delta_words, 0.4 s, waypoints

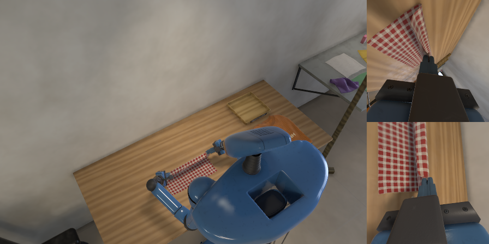R 118 1804 1230, -76 65 8, -48 -64 60, 2. L -162 1807 1054, 34 65 68, -13 -69 71, 2. Base. Camera 2741, -2 77 64, 100 3 0

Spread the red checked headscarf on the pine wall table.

R right 17 down 30 near 29 tipaway 10 ccw 8 tipright 4 open 3 L right 16 down 32 near 30 tipaway 1 cw 8 tipleft 9 open 3 B500500500
